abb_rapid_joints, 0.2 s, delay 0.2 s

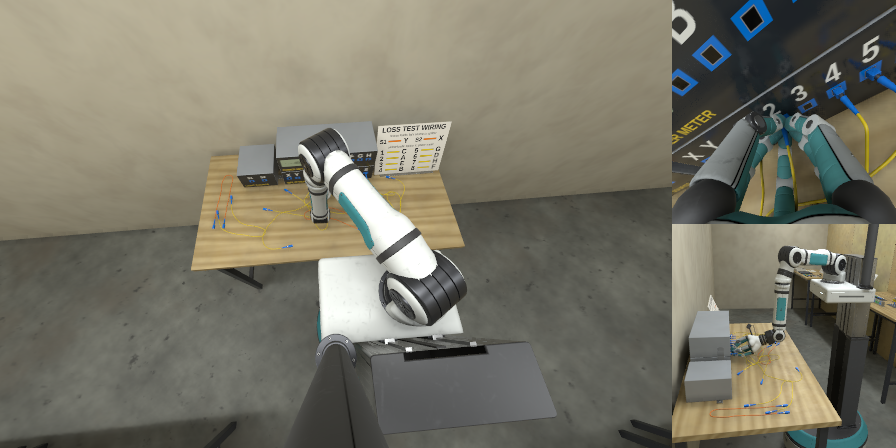R joints -31 76 101 -148 68 -5, 653 213 54, 94 -1 -34, -34 -6 -94, 10, tips 0 -9 147, 9 1 146, 7 13 150, -8 13 149, -9 1 146. Torso joints 867. Base. Camera 4 185 950, 41 -3 -91, -8 -100 0
MoveAbsJ [-30.9,76.0,100.8,-148.0,67.7,-5.4], vmax, fine, tool0;
g_MoveTo 10.3;
Set_thumb [0.0,-9.4,146.9];
Set_index [8.8,1.2,146.0];
Set_middle [7.3,13.0,149.5];
Set_ring [-7.6,13.1,149.3];
Set_little [-9.5,1.4,146.0];
Set_torso [866.6];
Set_base [0.0,0.0,0.0];

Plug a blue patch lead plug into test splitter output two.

MoveAbsJ [-31.1,75.9,100.9,-147.8,67.8,-5.4], vmax, fine, tool0;
g_MoveTo 31.6;
Set_thumb [0.0,-21.3,146.3];
Set_index [18.2,-4.0,146.5];
Set_middle [14.8,20.6,149.3];
Set_ring [-15.1,20.8,149.1];
Set_little [-19.0,-3.8,146.5];
Set_base [-0.3,0.0,0.0];
